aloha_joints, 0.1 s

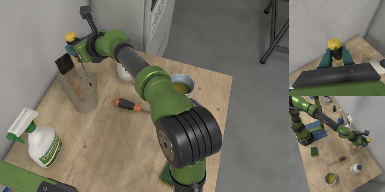R joints -35 17 7 96 -118 -29 -60, 379 434 1177, 30 76 -58, 92 -39 -3, 33. Camera -60 102 1732, 52 13 -85, 30 -95 4
[-0.614, 0.304, 0.116, 1.684, -2.066, -0.513, -1.041, 0.35]

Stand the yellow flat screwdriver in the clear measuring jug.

[-0.542, 0.368, 0.208, 1.751, -1.903, -0.410, -1.307, 0.00]
